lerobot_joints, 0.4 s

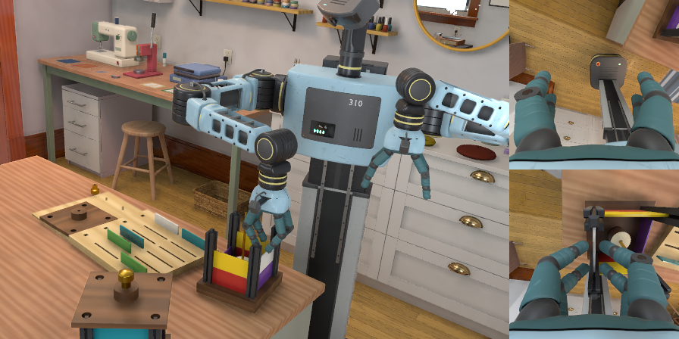R joints 91 28 -93 90 -90 87 -18, 495 -80 140, 1 0 -100, -16 -99 0, 13, tips 19 -15 131, 19 15 131, -19 15 131, -19 -15 131. L joints 101 53 -76 122 -72 105 -18, 370 170 277, 0 0 -100, 0 -100 0, 112, tips 19 66 131, 19 -66 131, -19 -66 131, -19 66 131. Torso joints 722. Base. Camera 1513 147 712, -90 -24 -36, -28 96 8
{"right_j1.pos": 91.0, "right_j2.pos": 27.6, "right_j3.pos": -92.6, "right_j4.pos": 90.4, "right_j5.pos": -89.6, "right_j6.pos": 87.4, "right_j7.pos": -17.8, "right_grip.pos": 12, "right_thumb_x.pos": 18.5, "right_thumb_y.pos": -14.7, "right_thumb_z.pos": 131.3, "right_index_x.pos": 18.6, "right_index_y.pos": 14.6, "right_index_z.pos": 131.1, "right_middle_x.pos": -18.6, "right_middle_y.pos": 15.0, "right_middle_z.pos": 131.4, "right_ring_x.pos": -18.6, "right_ring_y.pos": -14.9, "right_ring_z.pos": 130.7, "left_j1.pos": 100.8, "left_j2.pos": 53.0, "left_j3.pos": -76.4, "left_j4.pos": 122.2, "left_j5.pos": -72.2, "left_j6.pos": 105.0, "left_j7.pos": -17.7, "left_grip.pos": 100, "left_thumb_x.pos": 18.6, "left_thumb_y.pos": 66.1, "left_thumb_z.pos": 131.0, "left_index_x.pos": 18.6, "left_index_y.pos": -66.1, "left_index_z.pos": 131.0, "left_middle_x.pos": -18.6, "left_middle_y.pos": -66.1, "left_middle_z.pos": 131.0, "left_ring_x.pos": -18.6, "left_ring_y.pos": 66.1, "left_ring_z.pos": 131.0, "t1.pos": 721.9, "forward.pos": 0.0, "left.pos": 0.0, "turn_left.pos": 0.0}

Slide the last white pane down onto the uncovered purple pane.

{"right_j1.pos": 99.2, "right_j2.pos": 30.3, "right_j3.pos": -89.5, "right_j4.pos": 92.3, "right_j5.pos": -82.2, "right_j6.pos": 94.4, "right_j7.pos": -5.2, "right_grip.pos": 11, "right_thumb_x.pos": 18.5, "right_thumb_y.pos": -15.3, "right_thumb_z.pos": 131.3, "right_index_x.pos": 18.6, "right_index_y.pos": 14.3, "right_index_z.pos": 131.0, "right_middle_x.pos": -18.6, "right_middle_y.pos": 14.9, "right_middle_z.pos": 131.3, "right_ring_x.pos": -18.6, "right_ring_y.pos": -14.7, "right_ring_z.pos": 130.7, "left_j1.pos": 100.8, "left_j2.pos": 53.0, "left_j3.pos": -76.4, "left_j4.pos": 122.2, "left_j5.pos": -72.2, "left_j6.pos": 105.1, "left_j7.pos": -17.7, "left_grip.pos": 100, "left_thumb_x.pos": 18.6, "left_thumb_y.pos": 66.1, "left_thumb_z.pos": 131.0, "left_index_x.pos": 18.6, "left_index_y.pos": -66.1, "left_index_z.pos": 131.0, "left_middle_x.pos": -18.6, "left_middle_y.pos": -66.1, "left_middle_z.pos": 131.0, "left_ring_x.pos": -18.6, "left_ring_y.pos": 66.2, "left_ring_z.pos": 131.0, "t1.pos": 721.7, "forward.pos": -0.2, "left.pos": -0.1, "turn_left.pos": 0.0}
